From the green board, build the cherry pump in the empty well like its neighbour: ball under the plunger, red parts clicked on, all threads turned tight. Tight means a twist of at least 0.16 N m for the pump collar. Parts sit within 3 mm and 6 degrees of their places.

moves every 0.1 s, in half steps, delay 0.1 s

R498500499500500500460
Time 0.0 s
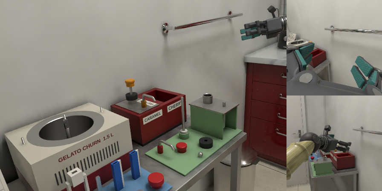C520 R605543533403516518522529593112e775571518

R485502488501498498460
R463504473501498496460
R442512455504492489476
R431524438508484478500
R430534431512478468500
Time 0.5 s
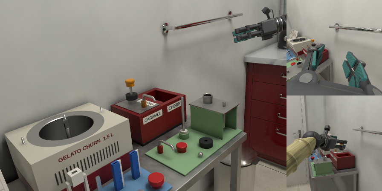C520 R596545525403522513519526595066e770563523

R431540427517472461500
R434542426517470459500
R439542428515470459500
R446542429516470457500
R446540433516470457500
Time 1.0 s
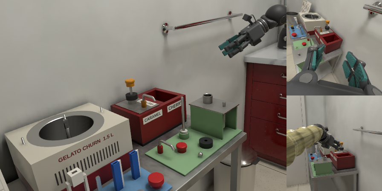C520 R578557506416555495499508600066e746533537

R450538434516470457500e370398522
R455536438516470457500
R457534443515470459500
R460532447515470459500
R461528449517470459500
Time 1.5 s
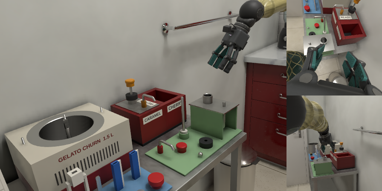C520 R565567489448584486471498596066e710505542

R464526453517470459500
R462524454514474463500
R457520456511478470500
R451516458508486479500
R448514462504494489500
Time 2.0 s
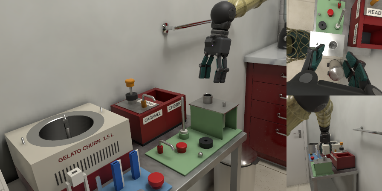C520 R554574476482598489448500585066e672490536

R457516471
R476518485502498501500
R491512495
hold
hold
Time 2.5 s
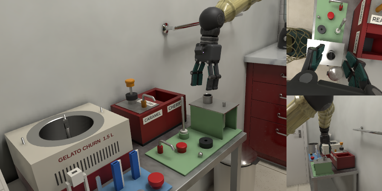C520 R547578471485599491446500584066e656488532

R500500500
hold
hold
R500502500
R508516501
R515532501
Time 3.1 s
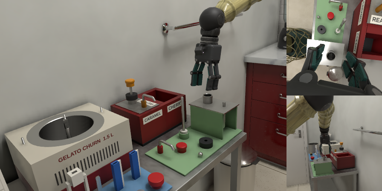C520 R547578471485598491446500584066e657488532

R516536502
R515534501
R506532500
R502530501
R500524500
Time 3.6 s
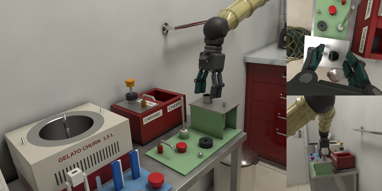C520 R550587471485598491446500584066e657491534

R501516498
R501508498
hold
hold
hold
R500500500498500499460
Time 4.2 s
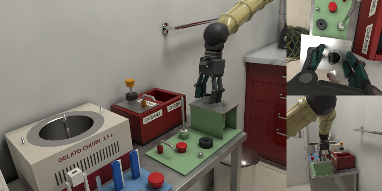C520 R550591471485598491446500584066e656492535

R500500500500500500460
R500500500500500500461
hold
hold
hold
hold
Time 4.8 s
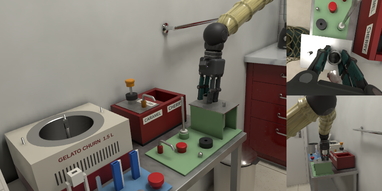C520 R550591471485598490446500584034e656492535

hold
R498472499
R497444501
R490420505
R481406512
R464406523
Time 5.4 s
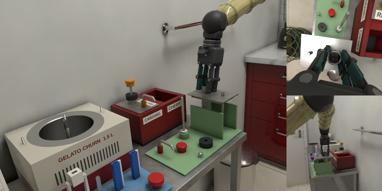C520 R549578472485598490446500584034e659489534

R450414531
R439426537
R431438543
R425450547
R420460549
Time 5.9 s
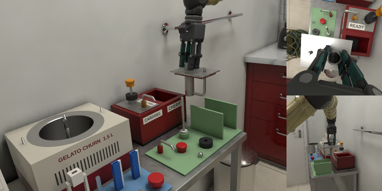C520 R533558482486598490446501584034e655486530

R417472552
R417482552
R417490552
R420500549
R433512541
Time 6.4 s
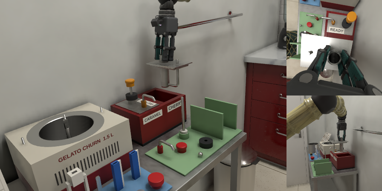C520 R510553496486598490446501584034e638489527

R450522531
R472524517
R489520507
R500510500
R503502499
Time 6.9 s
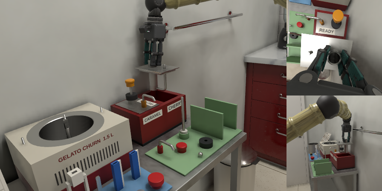C520 R501558502485598490446500584034e628495526

hold
hold
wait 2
R501518498501500498500
R503542499501498496500
R500558500
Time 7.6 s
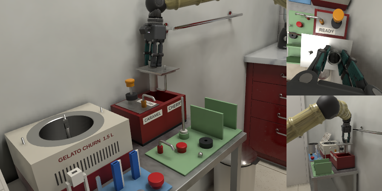C520 R501560502486599491446500584034e628495526

R500564500
R503566499
R501566498
R500552500
R500538500
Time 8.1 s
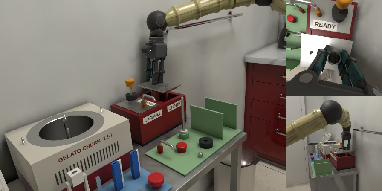C520 R501579502487599491445500584034e626502529

R503526499
R501518498
R501516498
R500516500
R500508500
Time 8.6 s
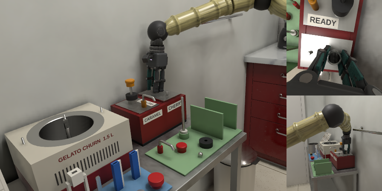C520 R501587502487599491445500584034e625506531

hold
hold
R500504500501500498521
hold
hold
hold
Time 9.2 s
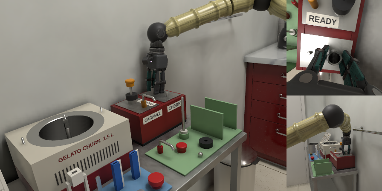C520 R501589502487599491445500583052e624507531

hold
hold
R500472500
R501442496499498502500
R507418481501488503500
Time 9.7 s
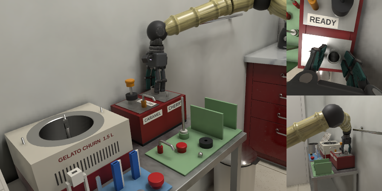C520 R501585502487599491445500583055e624506530

R513410464505472504500
R520422441508450507500
R527442421511432511484
R532466407512422513500
R533484401514416514500
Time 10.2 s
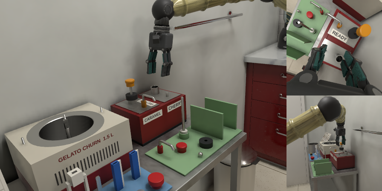C520 R506565487483598492415490552046e630498529

R533500399517416513500
R534512397519416513500e496502499
R535522400519416511500
R534528402521416512500
R533538406521416512500
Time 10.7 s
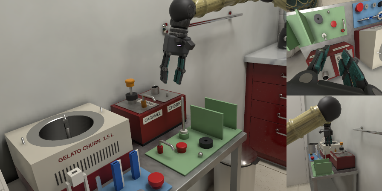C520 R516567460477597493407476472039e630498529

R532542409524418511500
R532550409526418510500
R529556411526418510500
R526564418529418509500
R525570428529424509500
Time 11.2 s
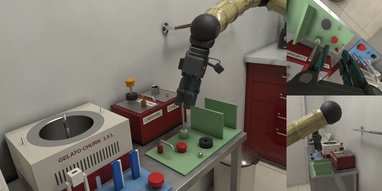C520 R525581435471596496460484410039e622502526

R522580436523438506500
R520584448518454504500
R513576466510474502500
R508566479504488501500
R503550491
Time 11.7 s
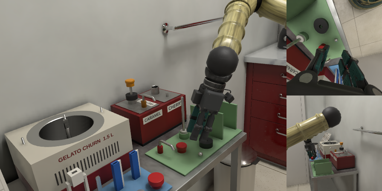C520 R530602421467595499504500400039e608507519

R501530498e490522505
R502514501
hold
hold
hold
hold
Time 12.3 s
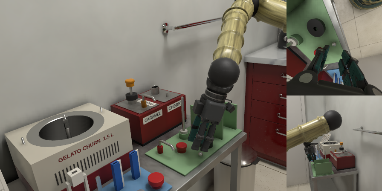C520 R530608420467594499505500400039e605511519

R497498501500486500500
R495498502500472500500
R496498505500464500500
R497500503500464500500
R496500500500472500500
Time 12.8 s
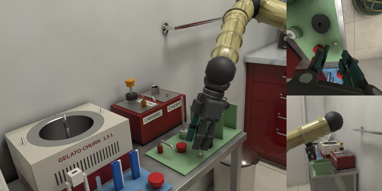C520 R530608421468594492526500403039e607513522

R497500501500482500500
R499498502
R500498500500498500500
hold
hold
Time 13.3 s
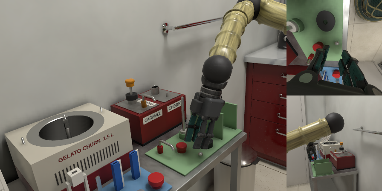C520 R529607421469594488537500407039e609515524

hold
R500520500
R500538500e490528505
R500542500
R500534500
R501526498
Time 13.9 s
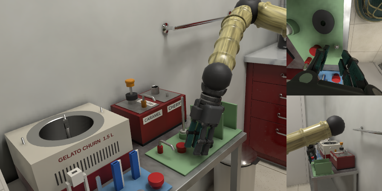C520 R529614421469594488537500407039e607519525

R500518500
hold
hold
R500500500500500500469
hold
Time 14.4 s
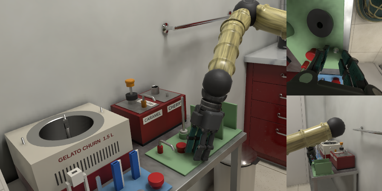C520 R529618421469594488537500407039e605521525

hold
hold
hold
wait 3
R500474500
R496446505500502500500
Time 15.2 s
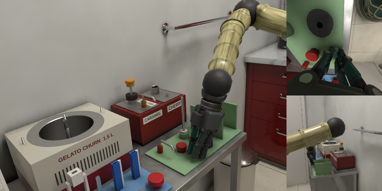C520 R529618421469594488537500407014e606521525

R487424517500506500500
R477414528500512500500e530462505
R466414539500518500500
R460422549500522500500
R455426558500524500500
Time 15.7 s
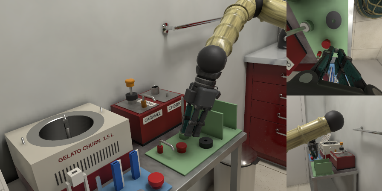C520 R524598427468594491528500404014e612511525

R453432564500524500500
R453438568499526502500
R455442571501526503500
R456444573502526501500
R459448576502526501500
